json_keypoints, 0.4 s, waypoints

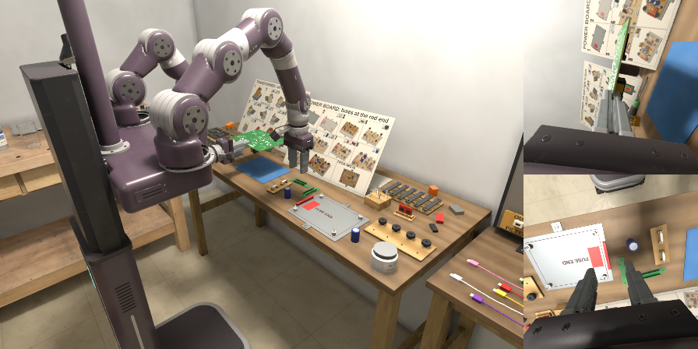R 483 -120 147, 0 -1 -100, 0 100 -1, 44. L 472 182 142, 100 3 -2, -2 0 -100, 1. Base. Camera -228 -893 678, 52 72 -47, 80 -60 -5
{"right": {"points": [483.8, -118.6, 266.6, 483.3, -151.6, 146.8, 483.6, -87.5, 146.3]}, "left": {"points": [351.7, 178.8, 144.4, 471.4, 182.2, 131.8, 471.8, 182.2, 153.0]}, "base": [0.0, 0.0, 0.000]}

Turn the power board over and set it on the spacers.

{"right": {"points": [483.9, -118.7, 266.8, 483.5, -151.8, 147.1, 483.8, -87.7, 146.6]}, "left": {"points": [361.2, 179.4, 180.7, 481.1, 185.3, 170.9, 481.3, 180.8, 190.4]}, "base": [-0.1, 0.1, 0.000]}
